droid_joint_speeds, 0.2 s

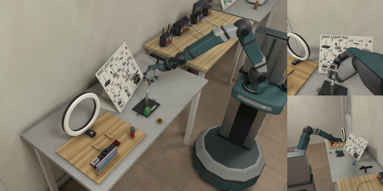R joints 54 26 104 -5 51, 482 -517 204, 64 -8 -76, -4 -100 8, 20, tips 15 27 124, 21 62 125, 4 62 125. Torso joints 519. Base. Camera 1512 163 1148, -63 -43 -65, -59 81 3

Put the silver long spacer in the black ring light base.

[0.01, 0.15, 0.04, -0.12, 0.07, 0.94, 0.000, 0.000, 0.000, 0.000, 0.000, 0.000, 0.000, 0.000, 0.000, 0.000, 0.000, 0.000, 0.00]
